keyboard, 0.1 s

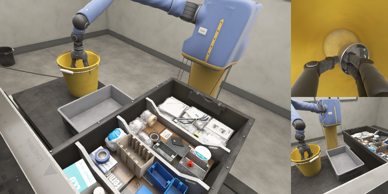R -403 678 1068, -4 100 -3, 100 4 3, 0, tips 0 -11 175, 15 11 178, -15 11 179. Camera 769, 7 62 78, 99 -10 0

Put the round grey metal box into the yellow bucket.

> a1 f20
